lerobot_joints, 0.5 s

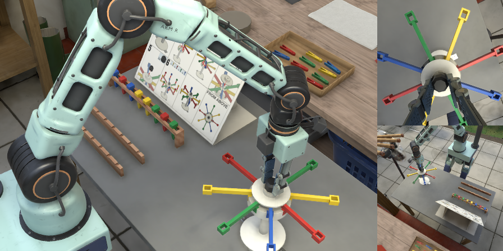R joints 5 28 -24 103 15 52 -29, 472 -193 221, 1 1 -100, -11 -99 -1, 30. Torso joints 393. Base. Camera -121 -688 1152, 41 57 -71, 81 -58 0
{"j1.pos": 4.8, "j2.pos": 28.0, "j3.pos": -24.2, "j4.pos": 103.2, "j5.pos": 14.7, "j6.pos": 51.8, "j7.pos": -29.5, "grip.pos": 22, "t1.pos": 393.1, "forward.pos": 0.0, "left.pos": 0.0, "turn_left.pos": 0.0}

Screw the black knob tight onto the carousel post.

{"j1.pos": -6.1, "j2.pos": 31.5, "j3.pos": -38.9, "j4.pos": 102.8, "j5.pos": 23.5, "j6.pos": 54.4, "j7.pos": 23.2, "grip.pos": 0, "t1.pos": 392.9, "forward.pos": 0.1, "left.pos": 0.1, "turn_left.pos": 0.0}
